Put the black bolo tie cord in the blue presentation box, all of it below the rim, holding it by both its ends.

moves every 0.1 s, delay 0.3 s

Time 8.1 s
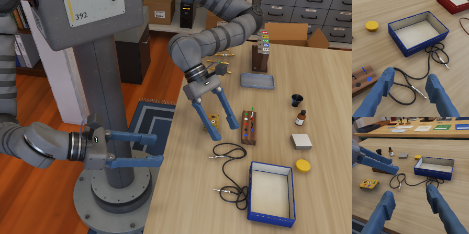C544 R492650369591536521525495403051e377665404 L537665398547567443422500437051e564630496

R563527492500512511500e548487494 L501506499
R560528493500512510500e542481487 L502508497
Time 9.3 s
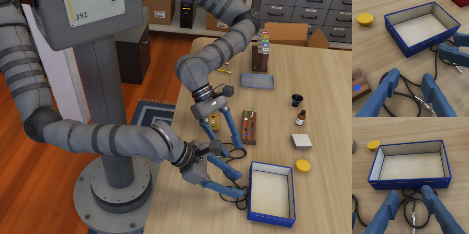C544 R543678363578562495493500400038e414652394 L543679392547567443422501437038e562632496

R500500499500500500472 L501500500499500500476
R500502499 L500502500
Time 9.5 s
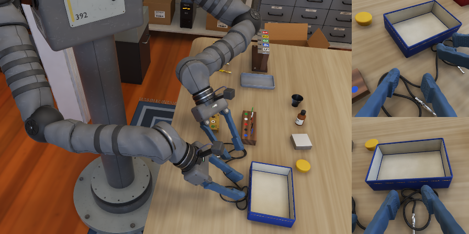C544 R543679363578562494492500400038e414652394 L543680391547567443422501437038e562632496

R500504498 L500504500
R500506498 L499506500
R500507498 L500506500
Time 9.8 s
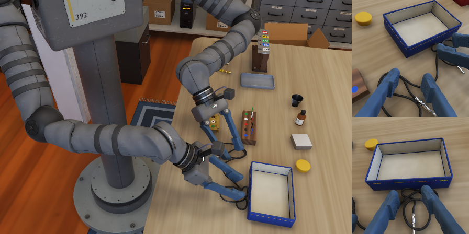C544 R543680363578562494492500400038e414652394 L543680391547567442422500437038e562632496

R500507499 L500507500
R500507500 L500507500
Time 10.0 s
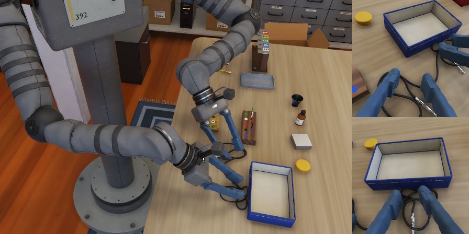C544 R543680363578562494492500400017e414652394 L543680391547567442422500437031e562633496

R500507500 L500507500
R500507500 L500506500
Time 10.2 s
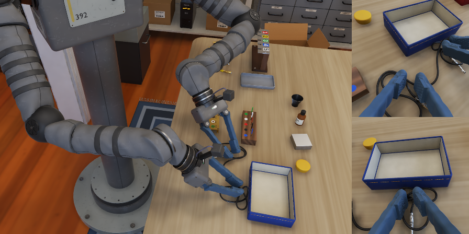C544 R543681362578562494492500400010e414652394 L543681391547567442422500437014e562633496

R500506500 L500506500
R499506500 L500506500
